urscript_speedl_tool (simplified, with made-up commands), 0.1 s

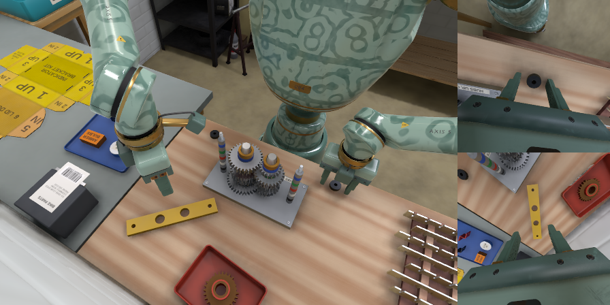R -138 442 268, 1 100 0, 39 0 -92, 57. L 260 608 337, 0 100 0, 88 0 -48, 51. Base. Camera 625, -2 81 59, 100 2 0

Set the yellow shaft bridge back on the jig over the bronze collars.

right: speedl(in_tool([-0.014, -0.001, 0.224, -0.01, 0.02, 0.35]), a=5)
right: rq_move(123)
left: speedl(in_tool([0.000, 0.000, 0.000, 0.00, 0.00, 0.00]), a=5)
left: rq_move(137)
set_base([0.000, 0.000, 0.00])
